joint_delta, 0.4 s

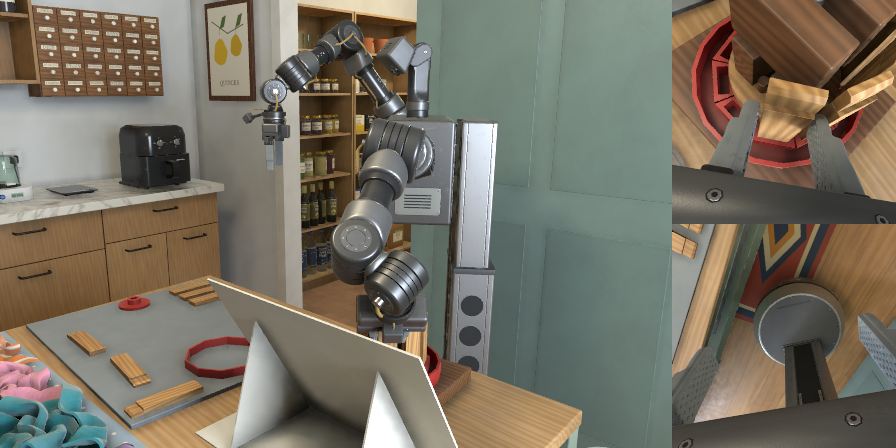R joints 149 -5 -133 100 -30 50 -160, 453 -12 354, 0 0 -100, 0 -100 0, 110. L joints -16 103 -61 57 -67 90 -50, 94 702 142, 7 -70 -71, -100 -10 0, 39. Torso joints 738. Base. Camera 73 1655 563, 12 -97 -22, -99 -12 0

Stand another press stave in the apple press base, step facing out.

L490499502496513506507500 B500500500
